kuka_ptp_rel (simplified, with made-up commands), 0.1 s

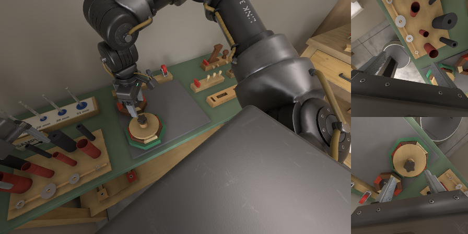R joints 116 21 -110 118 -70 16 142, 456 -148 1065, 1 0 -100, -69 73 0, 70. L joints 125 26 -112 123 -68 23 -138, 440 179 1110, 0 0 -100, 61 -80 0, 110. Torso joints 779. Camera 106 -46 1464, 45 -37 -82, -64 -77 0

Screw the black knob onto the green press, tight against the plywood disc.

R: PTP_REL {A1 1.53, A2 -0.11, A3 -0.73, A4 -0.03, A5 0.81, A6 1.22, A7 0.00}
L: PTP_REL {A1 -0.13, A2 -0.07, A3 -0.04, A4 -0.04, A5 0.03, A6 -0.12, A7 0.02}
SET_torso({t1 0.9})
